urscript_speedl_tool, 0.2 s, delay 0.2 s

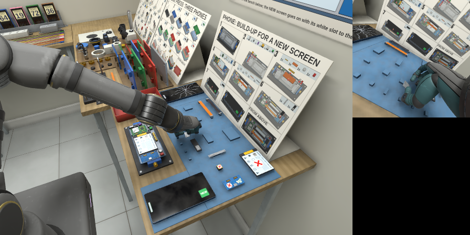R 9 494 476, -8 96 26, 96 1 27, 9, tips 15 24 90, 15 55 91, 5 36 62. Base. Camera 508, -3 66 75, 100 5 0

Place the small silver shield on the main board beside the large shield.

speedl(in_tool([-0.005, 0.002, 0.019, 0.04, 0.05, 0.01]), a=5)
rq_move(227)
set_thumb([0.000, 0.000, 0.000])
set_index([0.000, 0.000, 0.000])
set_middle([0.000, 0.000, 0.000])
set_base([0.000, 0.000, 0.00])
